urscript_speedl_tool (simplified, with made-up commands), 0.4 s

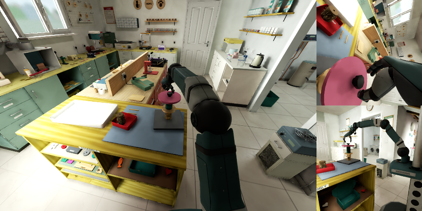R 80 391 728, 36 88 31, -65 0 76, 56, tips 15 12 124, 21 83 126, 4 82 125. Base. Head 0 36. Camera 1537, 0 59 81, 100 0 0

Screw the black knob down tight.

speedl(in_tool([0.023, 0.002, 0.046, 0.00, 0.00, 0.00]), a=5)
rq_move(143)
set_thumb([0.000, 0.007, 0.000])
set_index([0.000, -0.013, 0.000])
set_middle([0.000, -0.013, 0.000])
set_base([0.000, 0.000, 0.000])
set_head([0.00, 0.00])
